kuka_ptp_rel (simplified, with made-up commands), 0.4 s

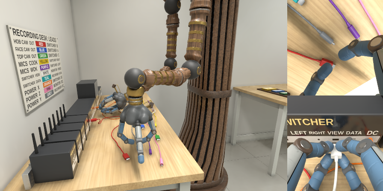R joints -41 -3 4 76 -75 -35 -136, 662 1 59, 93 0 -38, -27 -71 -66, 17, tips 0 -18 179, 17 -2 179, -2 19 179, -18 1 178. L joints 6 3 29 94 -1 -96 -37, 474 510 54, 0 0 -100, -100 2 0, 23, tips 0 22 163, 146 0 157, 0 -22 163, -146 0 158. Torso joints 599. Base. Camera 535 1170 436, -14 -96 -25, -99 15 -3

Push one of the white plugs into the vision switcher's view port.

R: PTP_REL {A1 0.56, A2 1.96, A3 0.62, A4 -3.95, A5 -5.55, A6 1.74, A7 5.99}
R: GRIP(1.7)
R: SET_index({index_x 1.2, index_y -0.5, index_z 1.2})
R: SET_middle({middle_x 0.6, middle_y 1.1, middle_z 0.9})
R: SET_ring({ring_x -0.7, ring_y -0.1, ring_z 1.2})
L: GRIP(23.7)
